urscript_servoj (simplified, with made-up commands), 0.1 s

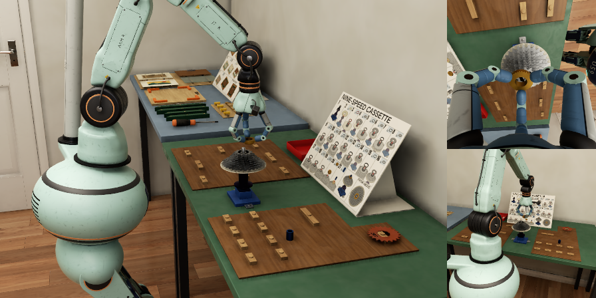R joints 26 10 117 4 46 -162, 359 -173 195, -1 0 -100, -69 73 1, 33, tips 0 -26 132, 21 12 133, -21 12 132. Torso joints 291. Base. Camera -362 -1550 718, 40 86 -33, 91 -42 -1
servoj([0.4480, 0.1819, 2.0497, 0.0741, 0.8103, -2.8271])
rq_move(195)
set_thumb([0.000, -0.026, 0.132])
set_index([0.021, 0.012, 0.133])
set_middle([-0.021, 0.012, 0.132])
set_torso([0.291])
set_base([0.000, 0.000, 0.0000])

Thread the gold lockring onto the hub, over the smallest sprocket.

servoj([0.4099, 0.1657, 2.0885, 0.0691, 0.7861, -2.9080])
rq_move(222)
set_thumb([0.000, -0.021, 0.130])
set_index([0.014, 0.008, 0.130])
set_middle([-0.015, 0.008, 0.129])
